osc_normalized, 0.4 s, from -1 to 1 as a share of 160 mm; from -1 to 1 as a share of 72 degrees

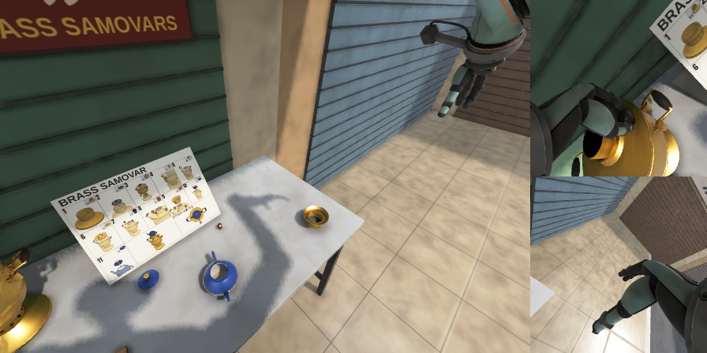R 518 -440 531, 1 0 -100, 50 -87 1, 81, tips 13 -10 103, 18 89 104, 3 90 105. L 433 589 244, -1 0 -100, -78 -62 1, 18, tips 13 -23 104, 20 -54 105, 6 -53 105. Base. Camera 131 -9 690, 77 -9 -63, -10 -99 1

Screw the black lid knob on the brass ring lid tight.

[0.004, -0.001, -0.002, 0.000, 0.000, 0.000, -1.00, 0.000, 0.000, 0.000, 0.000, 0.000, 0.000, 0.000, 0.000, 0.000, 0.003, 0.007, 0.002, 0.004, 0.000, -0.571, 0.92, 0.000, 0.000, 0.000, 0.000, 0.000, 0.000, 0.000, 0.000, 0.000, 0.000, 0.000, 0.000]
